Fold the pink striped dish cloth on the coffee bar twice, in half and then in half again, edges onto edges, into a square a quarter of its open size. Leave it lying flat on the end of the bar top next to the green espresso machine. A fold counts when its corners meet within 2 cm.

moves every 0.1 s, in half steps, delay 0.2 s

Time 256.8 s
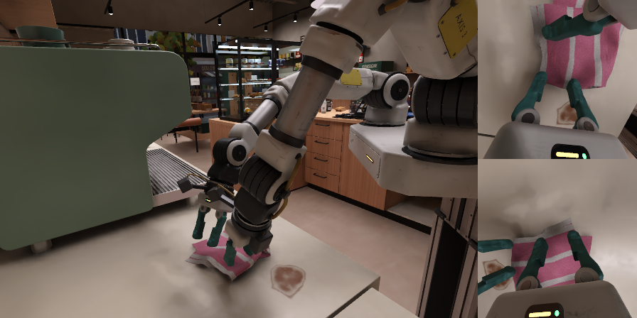C517 R478583368468587463424500566032e551501431 L497584356476592532580500560032e551469335

hold
hold
hold
hold
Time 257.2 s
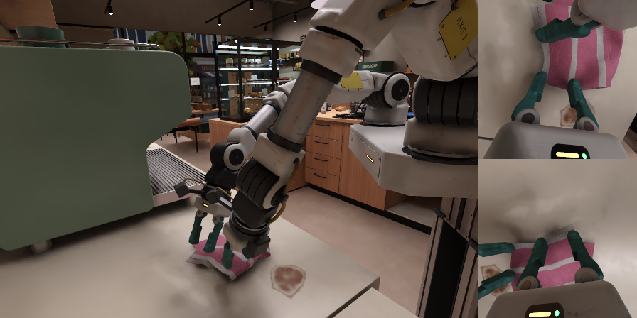C517 R477584367468587462424500565032e551506429 L497584356476591533581500558032e551470333

hold
hold
L502496502
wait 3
R502500502 L502500502
R502504502 L502504502
R502508502 L502508502
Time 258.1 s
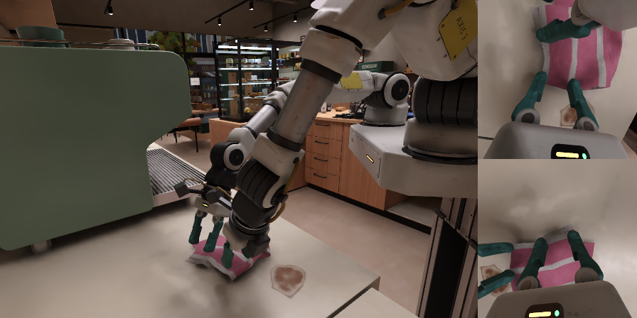C517 R477584367468587462424500565032e551506429 L496584356476591533581500558032e551470334

R502508502 L502510502
R502508502 L502510502
R502510502 L502510502
R502510502 L502508502
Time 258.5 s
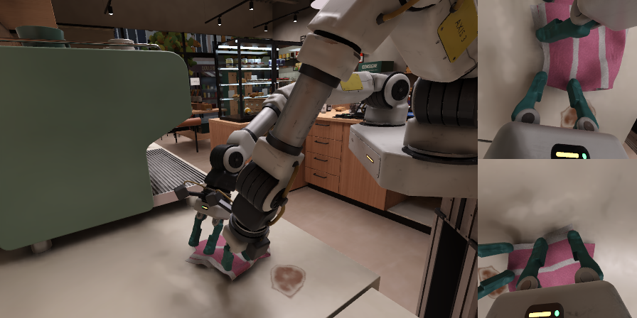C517 R476586367468587462424500565032e551508429 L496586356476591533581500558032e550471333

R500508502 L502508502
R500508502 L502508502
R502510502 L502510502
R502508502 L502510502
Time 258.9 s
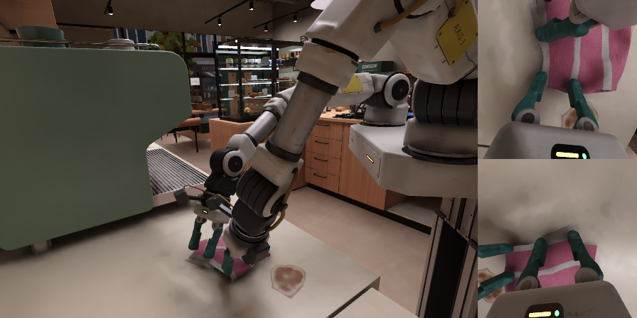C517 R476588367468587462424500565032e551510428 L496588356476591533581500558032e549473332

R502508502 L502510502
R502508502 L502508502
R502506502 L502506502
R502504502 L502504502
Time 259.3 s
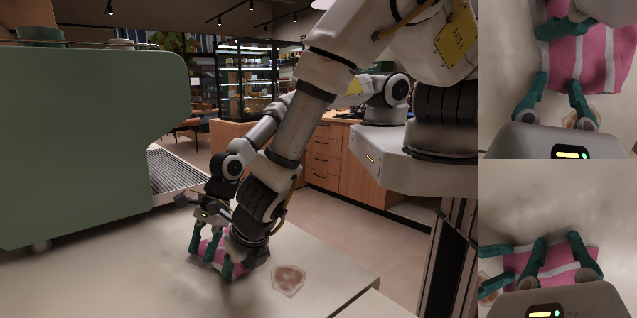C517 R476590367468587462424500565032e552513427 L496591356476591533581500558032e548475331

R502498502 L502496502
hold
R502498502
hold
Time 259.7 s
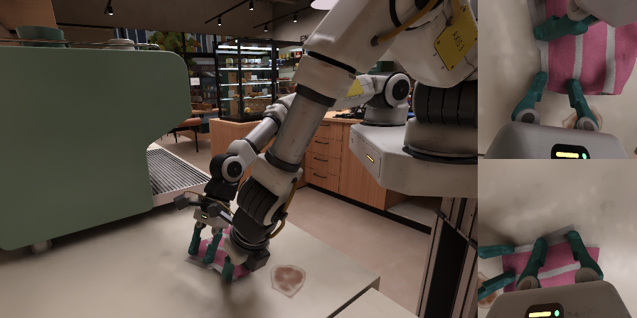C517 R476591367468587462424500565032e552514427 L496591356476591533581500558032e547476331

hold
hold
R502500502 L502500500
R502504502500500500490 L502502500500500500490
R504504502 L504502502
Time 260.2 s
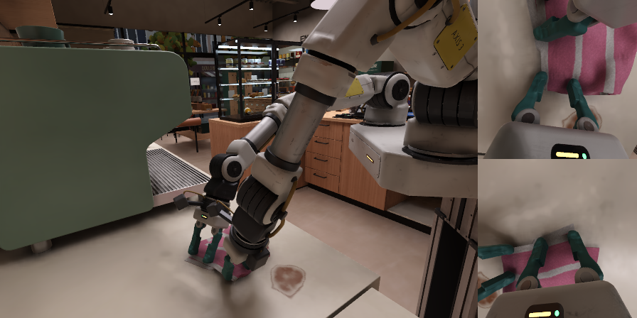C517 R476591367468587462424500565032e552513427 L496591356476591533581500558032e548476331

R506502500500500500490 L504500504500500500490
R506502500500500500490 L506500504
R506502500500500500490 L506500506500500500490
R506502500502500500490 L508498505500500500490
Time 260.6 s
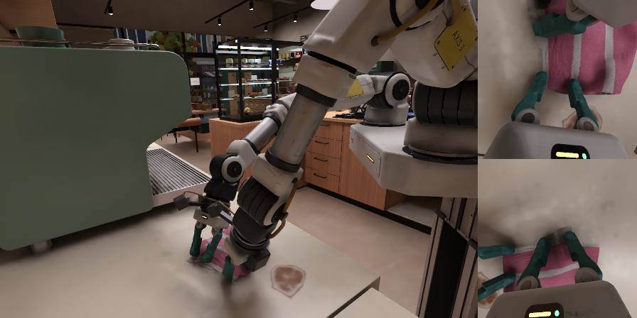C517 R476591366468587462424500565022e552514427 L496592356476591533581500558030e547476331

R508502499502500500490 L508498505500500500490
R508502497 L510498505500500500494
R508500497500500502494 L509498507500500500495
R508500499500500502494 L509498507
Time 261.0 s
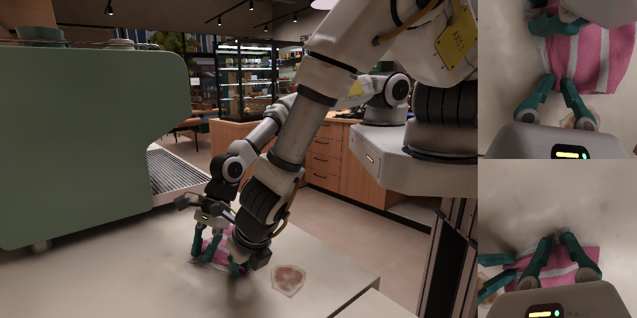C517 R476591366468587462424500565012e552514427 L498592357476591533581500558010e548476331

L506498506
R504500502
L504498502
hold
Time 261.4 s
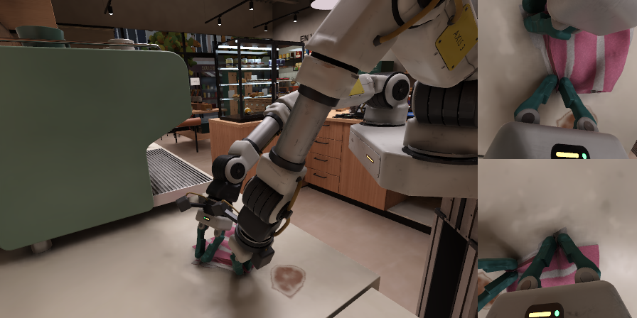C517 R477591365467587462424500565004e552512427 L499592358476591533581500558003e548476331

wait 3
R502482506498500500500 L502484502
R503466508496502500500 L500468502498500502500
R501450512494504502500 L500454504496498504500
R503444514496504502500 L500450504496498504500
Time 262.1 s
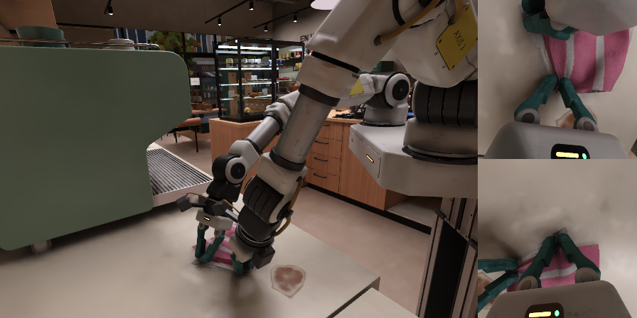C517 R477591365468587462424500565003e552511427 L499591358476591533581500558003e548475331

R503434516494506502500 L496444504496500506500
R501428518492510503500 L494440502495502508500
R502416522492514505500 L492432503493502511500
R502404528492514505495 L490422505493502511500
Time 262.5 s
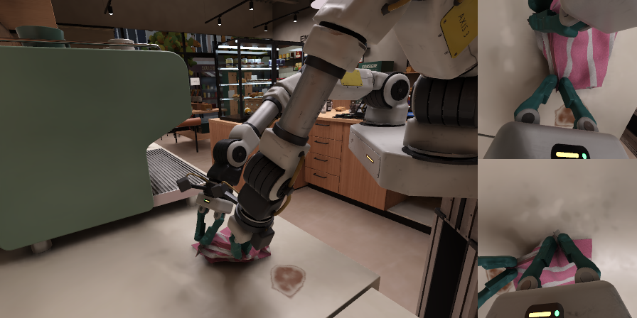C517 R477580368465585460426501567003e551500431 L498581358473591531581504559003e553467334

R504396528490514505500 L488416505493502511500
R502394526490516505500 L486412503491502513500
R497394520490514505500 L484410501491500513500
R491394515490512507500 L482406497491498513500
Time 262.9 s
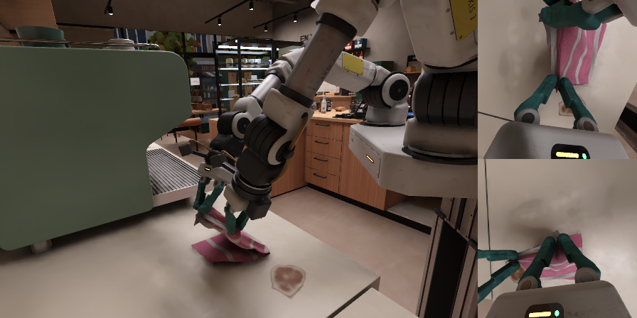C517 R477563372459581459433504574003e554484436 L495567359467590527581513557003e560457341

R487394509493510509500 L477404494491498511500
R482394505495508508500 L475402490491498511500
R480394501495508508500 L473402488491496513500
R478394502493508509500 L473402486491496513500
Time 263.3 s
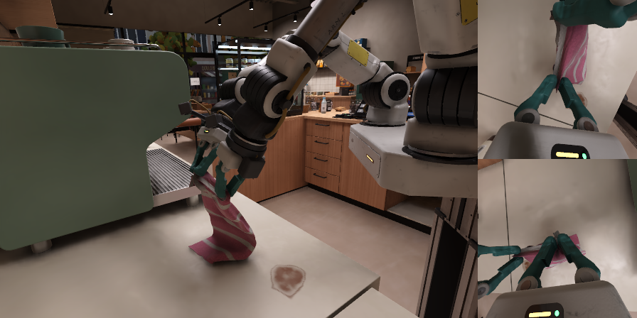C517 R476543375452577457439506579002e560472439 L491548358459589521579524556003e571449350

R480396501493508509500 L475406488491496513500
R482406503495506508500 L477414490493498511500
R486428503497504508500 L485436491494498506500
R492454503 L491458493496498504500
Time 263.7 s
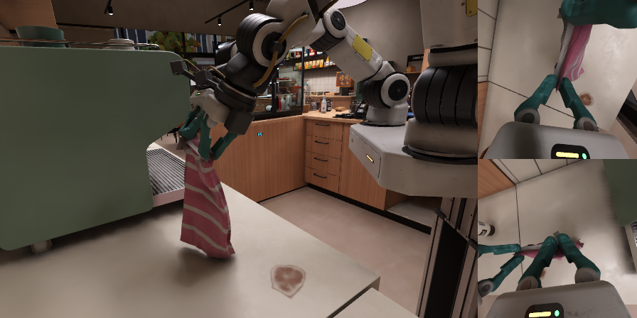C517 R472523374447572456442507581002e564467440 L486529356451586514576534556003e579445357

R496476504498502504500 L498482494
hold
L502498498
hold
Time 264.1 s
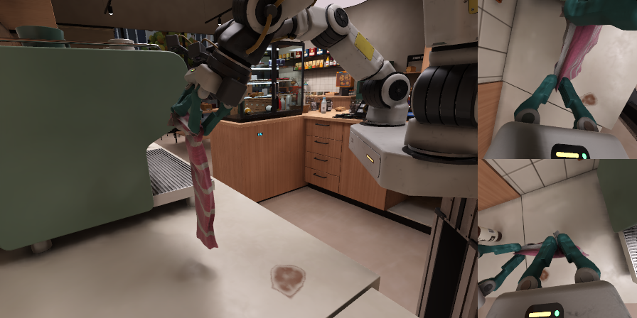C517 R470513373444570456443506582002e565466439 L483520355448585512574538556003e582444359

hold
hold
hold
hold
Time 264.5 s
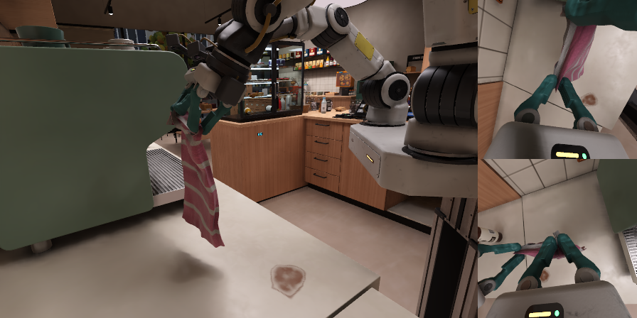C517 R470513374443569456444506582002e565466439 L483520355448584512574538556003e581444359

hold
hold
hold
hold
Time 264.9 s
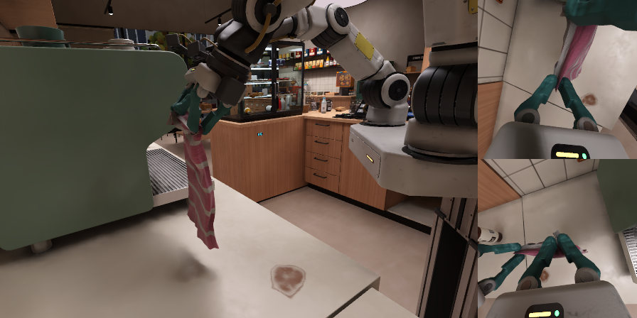C517 R470513374443569456444506582002e565466439 L483520355448584512574538556003e581444359

hold
hold
hold
hold
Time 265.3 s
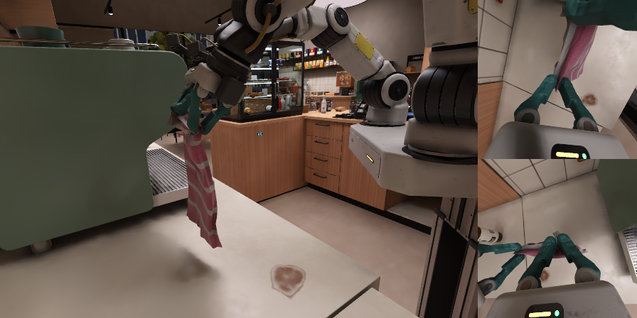C517 R470513374443569456444506582002e565466439 L483520355448584512574538556003e581444359

hold
hold
hold
hold
